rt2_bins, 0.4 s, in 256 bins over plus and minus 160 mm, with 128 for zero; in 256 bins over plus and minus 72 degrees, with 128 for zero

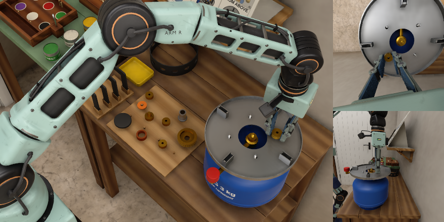R 596 -245 244, 1 0 -100, -25 97 0, 24. Camera -5 -518 1214, 38 43 -82, 73 -68 -2

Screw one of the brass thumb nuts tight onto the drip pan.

0 128 128 128 128 128 93 190
